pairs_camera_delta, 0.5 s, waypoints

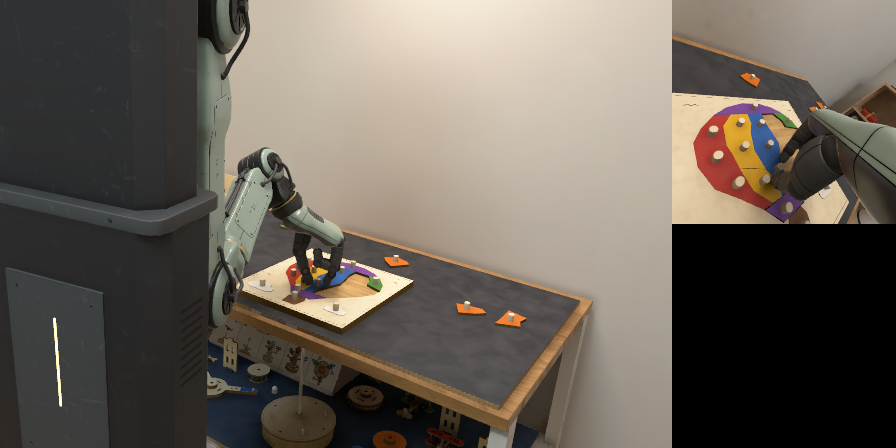R -37 110 1334, -6 94 32, 99 3 11, 7, tips 19 38 148, 21 75 150, 8 52 81, -14 49 74. Base. Camera 579, 8 -94 -32

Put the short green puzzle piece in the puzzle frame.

position x=+1 y=-27 z=-3 rotation rx=+0.1 ry=-0.4 rz=-0.2 grip=-1 thumb thumb_x=+0 thumb_y=+0 thumb_z=+0 index index_x=+0 index_y=+0 index_z=+0 middle middle_x=+0 middle_y=-2 middle_z=+7 ring ring_x=+1 ring_y=-1 ring_z=+5
